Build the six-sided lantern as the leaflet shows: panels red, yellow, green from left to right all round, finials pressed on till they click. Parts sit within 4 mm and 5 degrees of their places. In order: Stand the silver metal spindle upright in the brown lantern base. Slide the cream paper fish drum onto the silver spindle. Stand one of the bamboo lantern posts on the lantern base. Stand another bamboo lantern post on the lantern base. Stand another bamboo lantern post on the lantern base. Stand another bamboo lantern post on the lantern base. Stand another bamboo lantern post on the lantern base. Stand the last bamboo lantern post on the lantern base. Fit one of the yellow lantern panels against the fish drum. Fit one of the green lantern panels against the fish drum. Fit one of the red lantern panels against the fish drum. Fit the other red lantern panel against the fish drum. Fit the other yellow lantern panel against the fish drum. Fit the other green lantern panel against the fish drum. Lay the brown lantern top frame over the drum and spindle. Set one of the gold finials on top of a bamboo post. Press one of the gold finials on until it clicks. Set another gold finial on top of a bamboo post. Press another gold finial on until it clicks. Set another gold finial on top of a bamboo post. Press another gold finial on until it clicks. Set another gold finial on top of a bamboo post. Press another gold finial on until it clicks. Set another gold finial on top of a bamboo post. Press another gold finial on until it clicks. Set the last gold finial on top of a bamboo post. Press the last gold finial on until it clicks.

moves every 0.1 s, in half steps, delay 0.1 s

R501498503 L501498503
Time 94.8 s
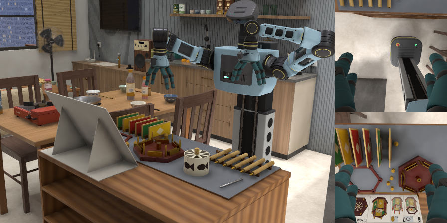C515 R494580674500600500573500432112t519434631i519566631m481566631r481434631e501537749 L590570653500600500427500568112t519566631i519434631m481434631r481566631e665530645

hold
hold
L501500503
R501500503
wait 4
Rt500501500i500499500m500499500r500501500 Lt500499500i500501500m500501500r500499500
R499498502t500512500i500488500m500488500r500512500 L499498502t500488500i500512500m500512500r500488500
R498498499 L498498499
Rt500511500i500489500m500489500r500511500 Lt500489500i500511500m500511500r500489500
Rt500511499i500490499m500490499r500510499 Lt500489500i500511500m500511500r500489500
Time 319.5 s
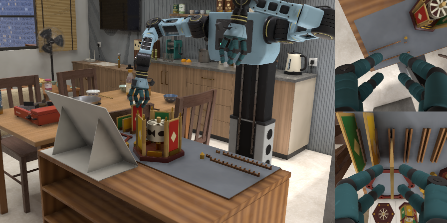C515 R467611698489599489572500431022t518481631i519519631m481518631r481481631e487521772 L560543596485598492456500590024t519520631i519480631m481480631r481520631e640508582

R502500496518500482500
R503500499512500490500
hold
hold
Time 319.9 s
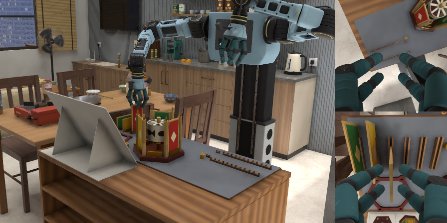C515 R467611698500600500572500431022t518481631i519519631m481519631r481481631e484524766 L560543596485599492456500590024t519520631i519480631m481480631r481520631e640508582

R502498501500500500500
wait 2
R498502499t500506500i500496500m500496500r500505500
R497504496
Rt500506500i500496500m500496500r500505500
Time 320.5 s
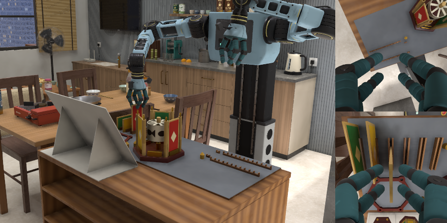C515 R467611697500600500572500431020t518482631i519519631m481518631r481482631e483525766 L560543596485599492456500590024t519520631i519480631m481480631r481520631e640508582

Rt500506500i500496500m500496500r500505500
Rt500506500i500496500m500496500r500505500
Rt500506499i500496500m500496500r500505500
Rt500506499i500496500m500496500r500505500
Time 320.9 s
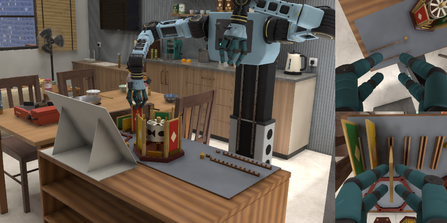C515 R466612697500600500572500431007t518490631i519514631m481513631r481488631e483525765 L560543596485599492456500590024t519520631i519480631m481480631r481520631e640508582

R502496501t500504500i500496500m500496500r500505500
R502482501t501500500i500501500m500501500r500505500
R501464498t500505498i500493497m500493497r500507497
R500454491500498500500t500514492i500478489m500479489r500519489
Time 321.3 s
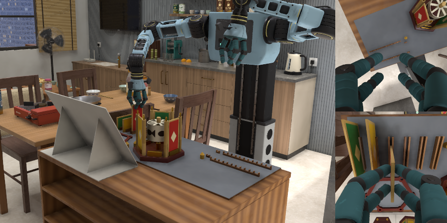C515 R466611697500600500572500431003t518493632i519512631m481511631r481492631e483525765 L560543596485599492456500590024t519520631i519480631m481480631r481520631e640508582

R499452479t500522487i500467479m500467479r500529479e492490489
R500458451500496500500t500523485i500465476m500465476r500531476
R499466419500494500500t500522486i500466477r500531477
R501474393500492500500
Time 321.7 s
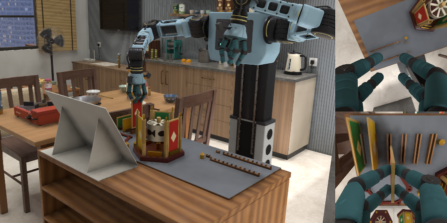C515 R466603693500600500573500431000t519495630i519510630m481509630r481495630e482523764 L560543597485598492456500590024t519520631i519480631m481480631r481520631e640508582

R503478378500492500500
R511484373
R516488371499496502500
R524494373e486516378
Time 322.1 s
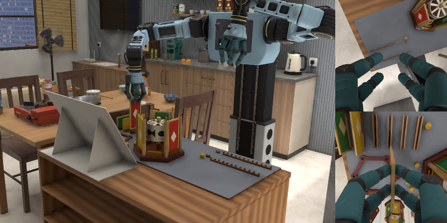C515 R465600674500600500576500435000t519495630i519510630m481509630r481495630e476527748 L560543596485599492456500590024t519520631i519480631m481480631r481520631e640508582

R530498374e494514378
R536502381e502510385
R539504392
R540502417
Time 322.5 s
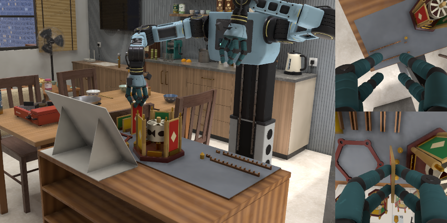C515 R470599653500600501576500435000t519495630i519510630m481509630r481495630e474530728 L560543596485599492456500590024t519520631i519480631m481480631r481520631e640508582

R537502445
R526500471
hold
hold
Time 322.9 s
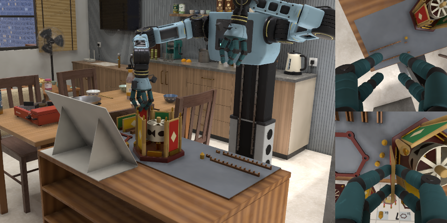C515 R475600641500600501576500435000t519495630i519510630m481509630r481495630e476531716 L560543596485599492456500590024t519520631i519480631m481480631r481520631e640508582

hold
hold
hold
hold
R499500506497498496500
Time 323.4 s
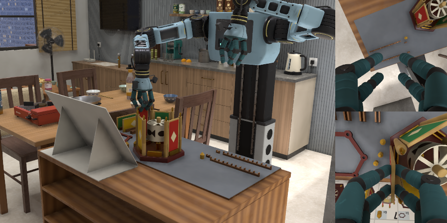C515 R476600640500600500576500435000t519495630i519510630m481509630r481495630e476531716 L560543596485599492456500590024t519520631i519480631m481480631r481520631e640508582

R495502509494496495500
R495502509494496495500
R500500504
R508498497
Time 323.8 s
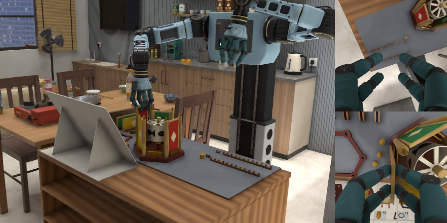C515 R475600641502600498577497437000t519495630i519510630m481509630r481495630e476532718 L560543596485598492456500590024t519520631i519480631m481480631r481520631e640508582

R515498492
R520500488
R520500488
hold
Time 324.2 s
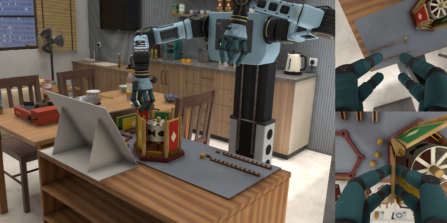C515 R477600640503600497578496437000t519495630i519510630m481509630r481495630e476532717 L560543596485599492456500590024t519520631i519480631m481480631r481520631e640508582

R508500497t500521487i500466476r500530478
R504504500
R502510501
R501516503
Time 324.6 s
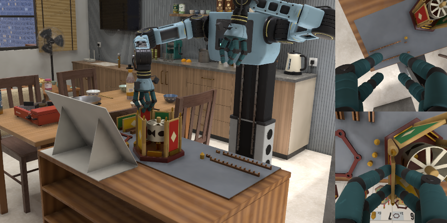C515 R478601638502600497578496437000t519495630i519510630m481509630r481495630e476532716 L560543596485599492456500590024t519520631i519480631m481480631r481520631e640508582

R501520503
R501524503
R501526503
R502518501
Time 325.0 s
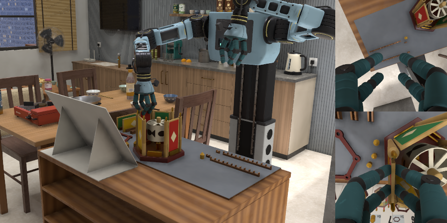C515 R478604638503600497578496437000t519495630i519510630m481509630r481495630e477534715 L560543596485599492456500590024t519520631i519480631m481480631r481520631e640508582

R502510501500500500500
hold
hold
hold
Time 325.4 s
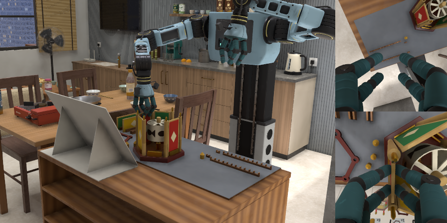C515 R478607638503600497578496437000t519495630i519510630m481509630r481495630e477535715 L560543596485599492456500590024t519520631i519480631m481480631r481520631e640508582

R501500503t500516491i500473484m500473484r500524485
R501502503t500506498i500490496m500490496r500509496
Rt500499500i500501500m500501500r500499500
Rt500497500i500503500m500503500r500497500
Rt500495500i500505500m500505500r500495500
R501498503t500487500i500511500m500511500r500488500
R501482503i500509500m500509500
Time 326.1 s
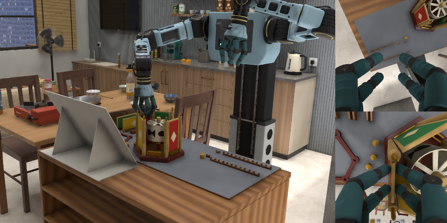C515 R478607638503600497578496437005t519492630i519513631m481513631r481491631e477535715 L560543596485598492456500590024t519520631i519480631m481480631r481520631e640508582

R501464503t500492500i500503500m500504500
R502440501t500498500r500497500
R502424501
R501404503e491460500
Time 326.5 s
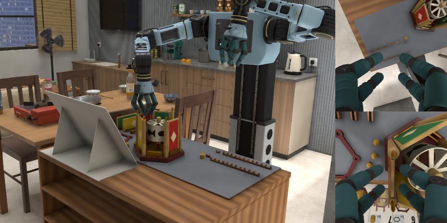C515 R478602638503600497578496437023t519481631i519520631m481520631r481481631e477533716 L560543596485599492456500590024t519520631i519480631m481480631r481520631e640508582

R501392503e491454500
R501386503e493452496
R501390503
R501408503
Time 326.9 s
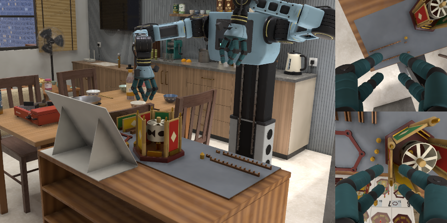C515 R478585638502600497578496437022t519481631i519519631m481519631r481481631e475526717 L560543596485599492456500590024t519520631i519480631m481480631r481520631e640508582

R501432503
R501458503
hold
hold
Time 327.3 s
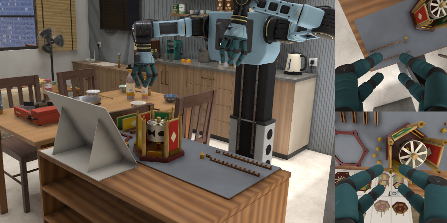C515 R478572638503600497578496437022t519481631i519519631m481519631r481481631e475521717 L560543596485599492456500590024t519520631i519480631m481480631r481520631e641508582

hold
hold
R502504501 L501502503
R502514501e500514496 L501514503e498518499
R501532503e500532496 L501532503e498536499
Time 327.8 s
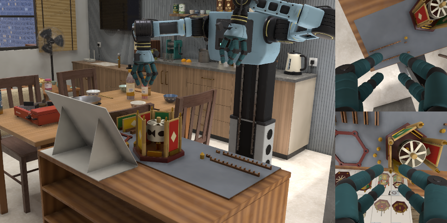C515 R478572638503600497578496437022t519481631i519519631m481519631r481481631e475521717 L560543596485598492456500590024t519520631i519480631m481480631r481520631e640508582

R501550503e501550498 L502550501e498552499
R501560503e501554498 L502560501e500556500
R501564503e502558496 L501564503e500558500
R501560503e502558496 L503560504e500558500
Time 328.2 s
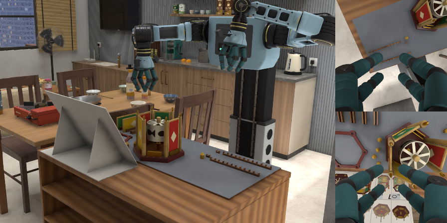C515 R478579638503600497578496437022t519481631i519519631m481519631r481481631e475528717 L560550596485599492456500590024t519520631i519480631m481480631r481520631e641515582

R501554503e502556496 L503552504e500554500
R501550503e502552496 L501550503e500552500
R504548502e500552496 L501548503e498552499
R502538501e500548496 L501538503e496550500
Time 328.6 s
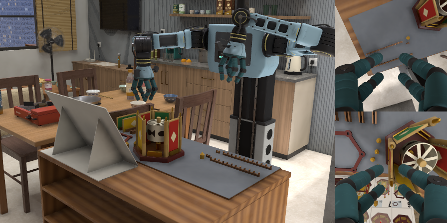C515 R478589638503600497578496437022t519481631i519519631m481519631r481481631e475537717 L560560596485598492456500590024t519520631i519480631m481480631r481520631e641524582

L502522501
R501508503
hold
hold
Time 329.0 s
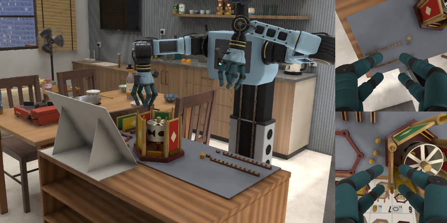C515 R478594638503600497578496437022t519481631i519519631m481519631r481481631e475543716 L560565596484598492456500590024t519520631i519480631m481480631r481520631e641530582

hold
L501500503
hold
R497502510501500498500
R488508523504500497500
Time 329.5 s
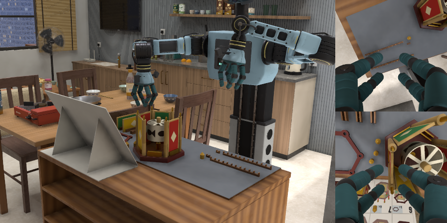C515 R478594638503600497578496437022t519481631i519519631m481519631r481481631e475543717 L560565596485598492456500590024t519520631i519480631m481480631r481520631e640530582

R474518543509500496500
R459528567513500491500
R446536585517500488500
R440538597521502486500
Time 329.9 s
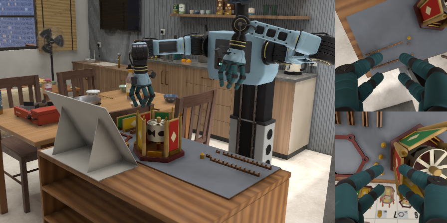C515 R475596644505600501577497437022t519481631i519519631m481519631r481481631e474544720 L560565596484598492456500590024t519520631i519480631m481480631r481520631e640530582

R437540602521502486500
R437544602521502486500
R438548601521502486500e501510534
R440554600521502486500e502508528
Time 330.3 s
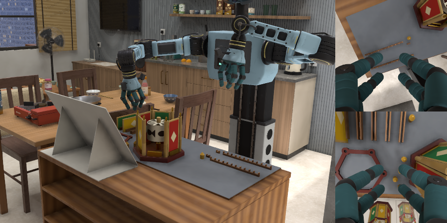C515 R464603661514598512577497436021t519481631i519519631m481519631r481481631e473547729 L560565596485598492456500590024t519520631i519480631m481480631r481520631e640530582

R443558599520504488500
R446564598520504488500
R448568593519506489500
R454572586519506489500
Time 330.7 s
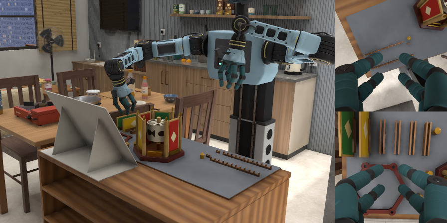C515 R454613678523595523575498434021t519481631i519519631m481519631r481481631e474548734 L560565596485599492456500590024t519520631i519480631m481480631r481520631e641530582

R463566573515506492500
R474554556512504495500
R484536537506502496500
hold
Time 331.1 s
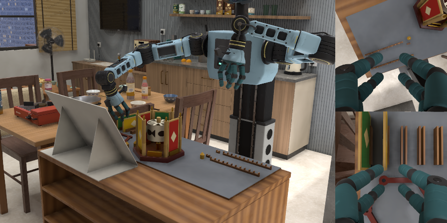C515 R447625691530590531573499431021t519481631i519519631m481519631r481481631e475553734 L560565596485598492456500590024t519520631i519480631m481480631r481520631e641530582

hold
hold
hold
R504510502501500503500
R505520503
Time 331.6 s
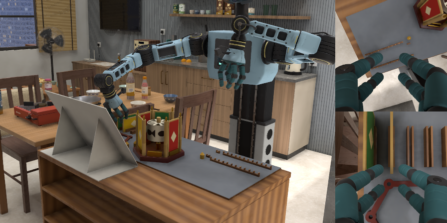C515 R446627693531590532573499431021t519481631i519519631m481519631r481481631e475554733 L560565596485598492456500590024t519520631i519480631m481480631r481520631e641530582

R505528503
R503528504
R503520504
hold
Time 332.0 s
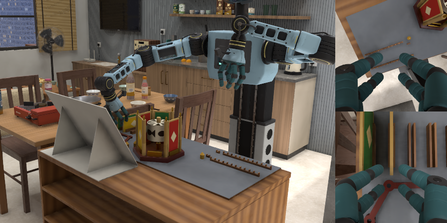C515 R447631694530590532572500431021t519481631i519519631m481519631r481481631e475555733 L560565596485599492456500590024t519520631i519480631m481480631r481520631e641530582

hold
hold
hold
R502500501t500504500i500496500m500496500r500504500
R502502501
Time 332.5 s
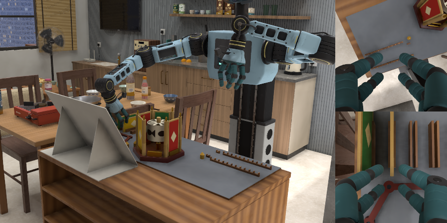C515 R447632694530590532573500431021t519481631i519519631m481519631r481481631e475556732 L560565596485599492456500590024t519520631i519480631m481480631r481520631e641530582

Rt500504500i500496500m500496500r500504500
R503502499t500504500i500496500m500496500r500504500
Rt500504500i500496500m500496500r500504500
R502498501499500502500t500504500i500496500m500496500r500504500
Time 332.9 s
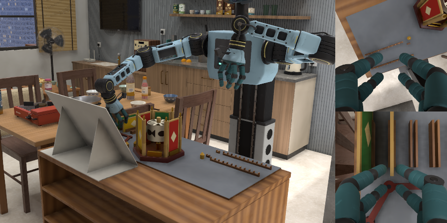C515 R447633694530590532572500431011t519487631i519514631m481514631r481486631e475556732 L560565596485599492456500590024t519520631i519480631m481480631r481520631e641530582

R504488502496500504500t500504500i500496500m500496500r500504500
R503478504490500511500t500504500i500496500m500496500r500504500
R504462504481500520500t500504500i500496500m500496500r500504500
R504448504474500525500t500500501i500500501m500496500r500504500
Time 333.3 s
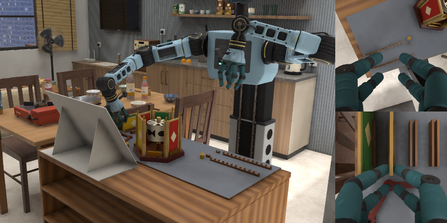C515 R447631694526592529573501431003t519491631i519510631m481510631r481491631e475555735 L560565596485599492456500590024t519520631i519480631m481480631r481520631e641530582

R506440505468500528500t500499500m500496500r500504500
R507438504465500529500t500501499i500498499m500499500r500501500
R507440504464500531500t500507497i500490496m500493497r500507497
R507442504464500531500t500512495i500483492m500486493r500514493
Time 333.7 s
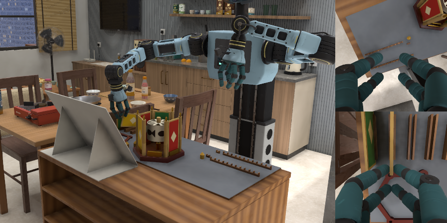C515 R447622694509599512572501431003t519491631i519510632m481508631r481493631e477549751 L560565596485599492456500590024t519520631i519480631m481480631r481520631e641530582

R507446504464500531500t500513494i500479489m500482490r500518490
R506450505466500532500
R506456505466500532500
R506460505464500531500i500480490
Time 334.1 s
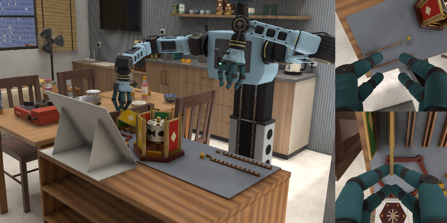C515 R447613694490599491572501431000t519493630i519509631m481506630r481495630e483543766 L560565596485599492456500590024t519520631i519480631m481480631r481520631e640530582

R506466505464500531500
R505470503463500533500
R504478502466500532500e545482552
R504484502467498530500e544488542
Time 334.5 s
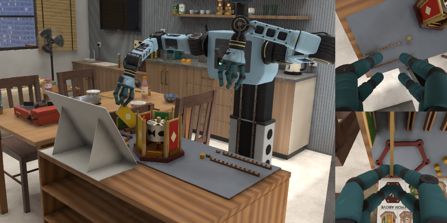C515 R447607694471591471572501431000t519493630i519509631m481506630r481495630e491538777 L560565596485599492456500590024t519520631i519480631m481480631r481520631e640530582

R505488503472498524500
R509494505479498519500
R517500515487500512500
R528506525
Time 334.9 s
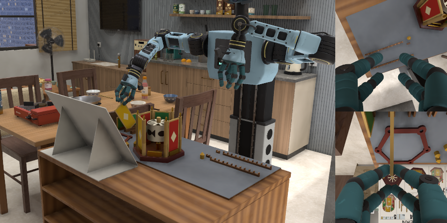C515 R447605694459581458572501431000t519493630i519509631m481506630r481495630e498536783 L560565596485599492456500590024t519520631i519480631m481480631r481520631e640530582

R536510536
R540514540
R540518545
R539516542
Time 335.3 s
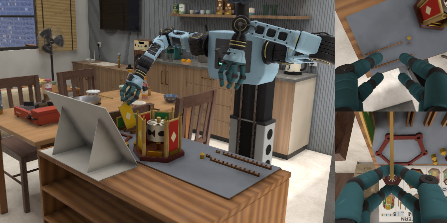C515 R453606700457580457572501431000t518493630i519509631m481506630r481495630e504534788 L560565596485599492456500590024t519520631i519480631m481480631r481520631e640530582

R537516541
R534516535
R524512523
hold
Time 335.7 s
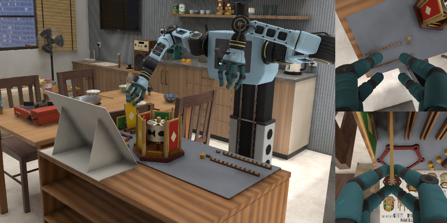C515 R459609706458580457572501431000t518493630i519509631m481506630r481495630e511531791 L560565596485599492456500590024t519520631i519480631m481480631r481520631e640530582

hold
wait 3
R499500502t500506498i500490496m500491496r500508496
R499498502t500501500i500499500m500499500r500499500
R498500504504500496500t500498500i500502500m500502500r500498500
